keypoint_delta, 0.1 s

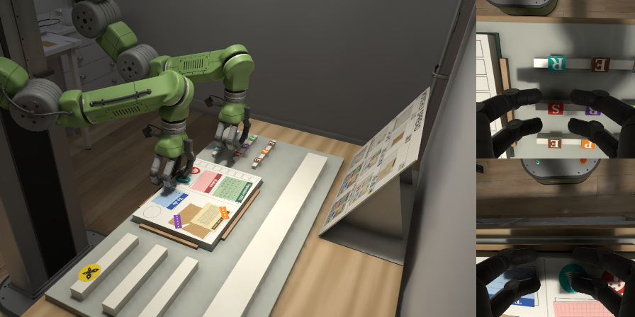R -142 625 867, -3 100 -7, 43 8 90, 36, tips 19 -26 131, 18 26 131, -18 25 130, -18 -25 130. L 11 603 1028, 0 100 0, 43 0 90, 28, tips 19 21 131, 18 -22 131, -18 -22 130, -18 22 131. Base. Camera 657, 2 53 85, 100 -5 0

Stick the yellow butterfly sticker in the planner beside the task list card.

R497484495496499492503500506t500494500i500506500m500508501r500494500 L500500500t500500500i500500500m500499500r500500500 B500500500
